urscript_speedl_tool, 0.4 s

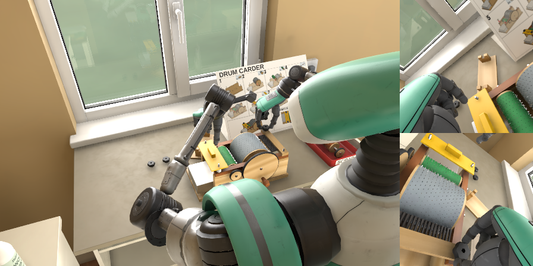R 210 667 934, 1 100 2, -100 1 -6, 13, tips 14 27 125, 15 66 126, 7 45 70, -9 41 63, -22 40 56. L 8 602 801, -2 100 -2, 32 -1 -95, 35, tips 15 -12 124, 15 -81 125, 7 -43 74, -10 -41 66, -21 -39 60. Base. Camera 1655, -3 59 80, 100 5 0

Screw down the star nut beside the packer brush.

speedl(in_tool([0.000, 0.000, 0.000, 0.00, 0.00, 0.00]), a=5) # right
rq_move(214) # right
set_thumb([-0.033, -0.001, 0.000]) # right
set_index([0.030, -0.001, -0.002]) # right
set_middle([0.000, 0.000, 0.000]) # right
set_ring([0.000, 0.000, 0.000]) # right
set_little([0.000, 0.000, 0.000]) # right
speedl(in_tool([0.000, 0.000, 0.000, 0.00, 0.00, 0.00]), a=5) # left
rq_move(162) # left
set_thumb([0.000, 0.000, 0.000]) # left
set_index([0.000, 0.000, 0.000]) # left
set_middle([0.000, 0.000, 0.000]) # left
set_ring([0.000, 0.000, 0.000]) # left
set_little([0.000, 0.000, 0.000]) # left
set_base([0.000, 0.000, 0.000])
